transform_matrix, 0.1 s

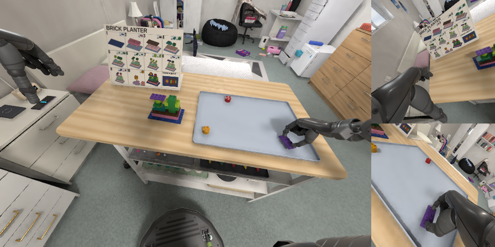R 344 -497 37, 0 11 -99, 100 0 0, 21, tips 15 22 125, 15 71 126, 6 45 63, -10 42 57, -22 41 52. L 496 258 263, 0 0 -100, -100 0 0, 96, tips 15 12 123, 21 -106 124, 4 -106 125, -13 -107 122, -28 -104 102. Base. Head -11 40. Camera 164 -18 447, 62 -15 -77, -20 -98 3
right matrix: -0.003 1.000 -0.002 0.344 0.994 0.003 0.105 -0.497 0.105 -0.001 -0.994 0.037; gripper: 0.021; thumb: 0.015 0.022 0.125; index: 0.015 0.071 0.126; middle: 0.006 0.045 0.063; ring: -0.010 0.042 0.057; little: -0.022 0.041 0.052
left matrix: 0.001 -1.000 -0.001 0.496 -1.000 -0.001 -0.004 0.258 0.004 0.001 -1.000 0.263; gripper: 0.096; thumb: 0.015 0.012 0.123; index: 0.021 -0.106 0.124; middle: 0.004 -0.106 0.125; ring: -0.013 -0.107 0.122; little: -0.028 -0.104 0.102
base: 0.000 0.000 0.000
head: -0.201 0.701

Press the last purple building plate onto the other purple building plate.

right matrix: 0.020 1.000 -0.001 0.356 0.995 -0.020 0.101 -0.474 0.101 -0.003 -0.995 0.058; gripper: 0.006; thumb: 0.016 0.035 0.122; index: 0.017 0.057 0.123; middle: 0.006 0.044 0.064; ring: -0.011 0.042 0.056; little: -0.021 0.041 0.051
left matrix: 0.001 -1.000 -0.001 0.496 -1.000 -0.001 -0.006 0.259 0.006 0.001 -1.000 0.263
head: -0.198 0.701
